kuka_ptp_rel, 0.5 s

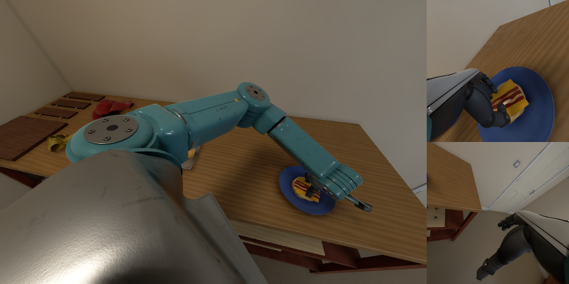R joints 20 77 10 127 72 -87 34, 414 -388 260, 0 0 -100, 100 0 0, 96, tips 15 -12 123, 21 106 124, 4 106 125. L joints 88 19 -108 93 46 -84 116, 531 104 39, 0 -1 -100, -86 -52 0, 17, tips 17 -24 106, 17 -70 108, 6 -43 74. Torso joints 343. Base. Head 59 46. Camera 98 69 540, 36 60 -72, 86 -52 0

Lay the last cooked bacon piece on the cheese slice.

R: PTP_REL {A1 0.09, A2 0.04, A3 -0.02, A4 -0.12, A5 0.09, A6 0.01, A7 -0.08}
L: PTP_REL {A1 2.73, A2 13.04, A3 0.01, A4 19.36, A5 1.95, A6 -10.89, A7 11.44}
L: GRIP(26.2)
L: SET_thumb({thumb_x 0.0, thumb_y 1.0, thumb_z 0.0})
L: SET_index({index_x 0.0, index_y -2.0, index_z 0.0})
